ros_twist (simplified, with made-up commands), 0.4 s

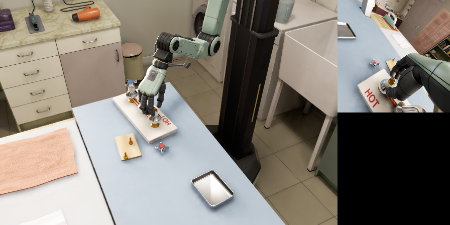R 578 264 116, 0 0 -100, 89 46 0, 37, tips 20 27 149, 31 84 150, 8 84 150, -13 48 79. Base. Camera 1003 1190 957, -36 -67 -65, -88 47 0

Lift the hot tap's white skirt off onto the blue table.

twist: {linear: {x: 0.000, y: 0.001, z: -0.027}, angular: {x: 0.00, y: 0.00, z: 0.00}}
gripper: {position: 0.024}
thumb: {thumb_x: 0.000, thumb_y: 0.012, thumb_z: 0.000}
index: {index_x: 0.000, index_y: -0.016, index_z: 0.000}
middle: {middle_x: 0.000, middle_y: -0.016, middle_z: 0.000}
ring: {ring_x: 0.000, ring_y: 0.000, ring_z: 0.000}
cmd_vel: {linear: {x: 0.000, y: 0.000}, angular: {z: 0.000}}
